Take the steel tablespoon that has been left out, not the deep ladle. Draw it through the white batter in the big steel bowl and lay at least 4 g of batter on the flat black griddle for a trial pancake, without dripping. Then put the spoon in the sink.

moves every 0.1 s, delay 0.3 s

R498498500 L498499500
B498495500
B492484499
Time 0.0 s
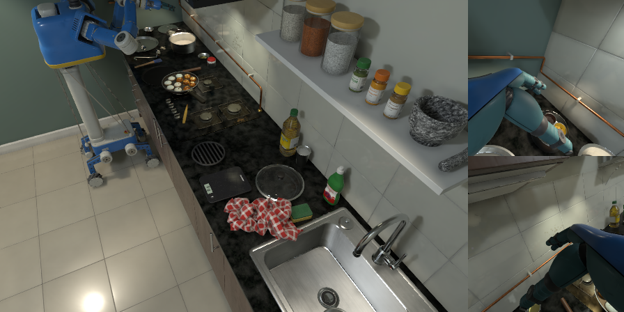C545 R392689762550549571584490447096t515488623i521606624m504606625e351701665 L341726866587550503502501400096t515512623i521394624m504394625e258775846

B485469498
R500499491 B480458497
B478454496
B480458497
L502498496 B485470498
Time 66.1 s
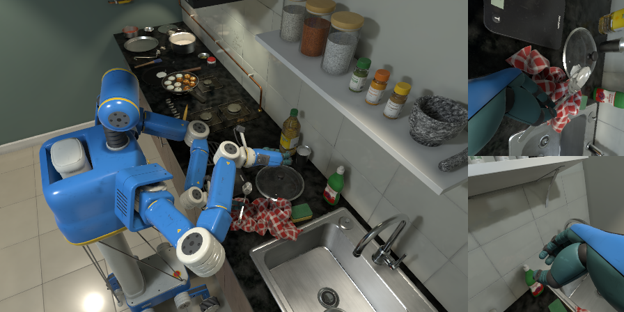C545 R547694446551549571584490447022t515529624i521566625m504565625e484682348 L514767442599509491503413452000t515461624i520448626m503449625e461731514

B501429500
B501433500
Lt501483494i499515494m501505498 B501436500
B501440500
B500444500
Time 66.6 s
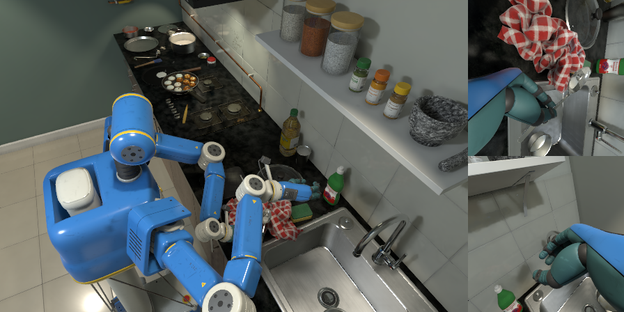C545 R563695415551549571584491447022t515529624i521566625m504565625e502682315 L530767411599509491503413451000t515461624i520448626m503449625e479731480

B500448500
B500453499
B501458499
B501465500
B501470500
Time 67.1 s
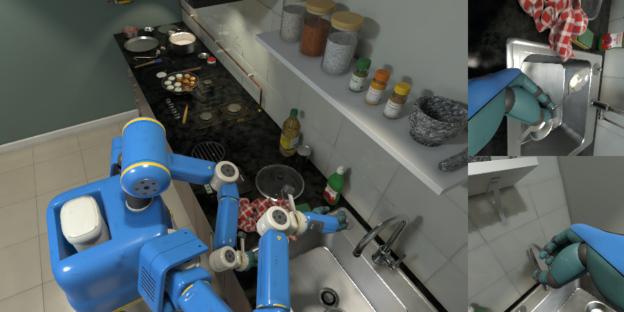C545 R579694386551549571584490447022t515529624i521566625m504565625e516682288 L545767382599509491503413451000t515461624i520448626m504449625e493731454

B500476500
B500482500
B500489500
B500494500
hold
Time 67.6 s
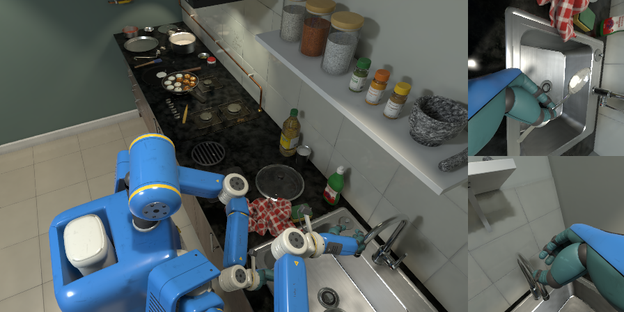C545 R587695372551549571584491447022t515529624i521566625m504565625e525682273 L553767368599509491503413451000t515461624i520448626m504449625e501731438

hold
hold
hold
hold
hold
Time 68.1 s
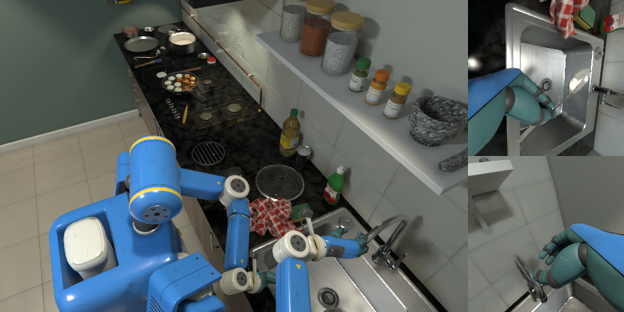C545 R587694371551549571584490447022t515529624i521566625m504565625e527682270 L554767366599509491503413452000t515461624i520448626m504449625e503731436

hold
hold
hold
hold
hold
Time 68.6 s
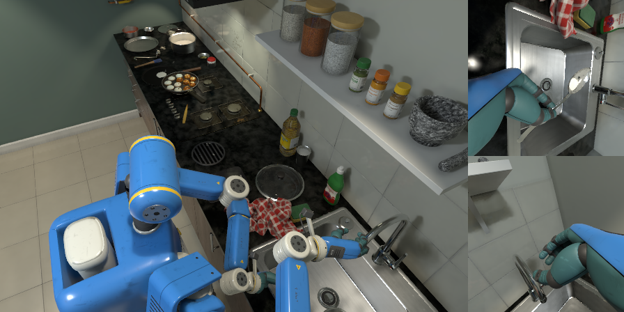C545 R587694370551549571584490447022t515529624i521566625m504565625e526682269 L554767366599509490503413452000t515461624i520448626m504449625e503731435

hold
hold
R498498501
hold
L501500504
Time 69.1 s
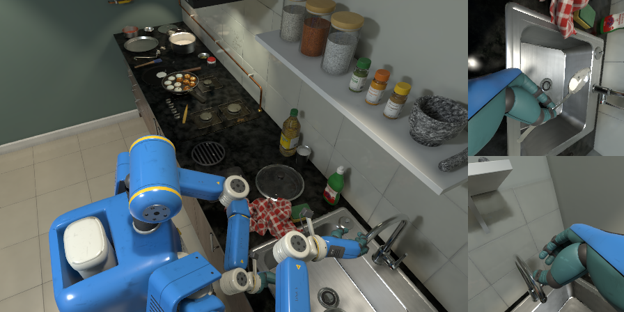C545 R587694370551549571584490447022t515529624i521566625m504565625e526682269 L554767366599509490503413452000t515461624i520448626m504449625e503731435

L508503510499499502500e503490506
L516507518498497504500e503487511
L525511526497496505500
L530515532496495506500
L535517537495494507500
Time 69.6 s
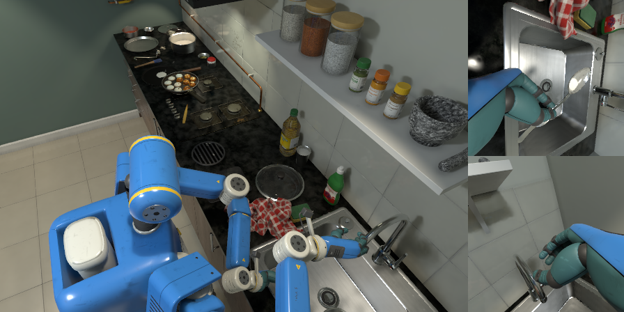C545 R587694370551549571584490447022t515529624i521566625m504565625e526682269 L556768369599510491505412452000t515461624i520448626m504449625e503730436

L535517537495495508500
L532519535497496510500
L525521530498498513500
L517524525499499516500
L510526521500501518500
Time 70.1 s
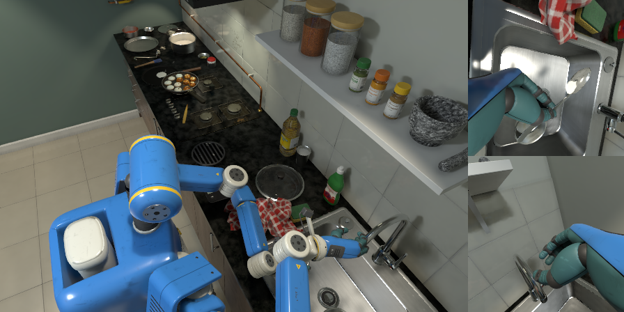C545 R587694371551549571584490447022t515529624i521566625m504565625e526682269 L573777386598522499519411460000t515461624i520448626m504449625e502729446

L503528515501503520500
L498531511502505522500
L494535507502506522500
L492539505501506520500
L493542504500505517500
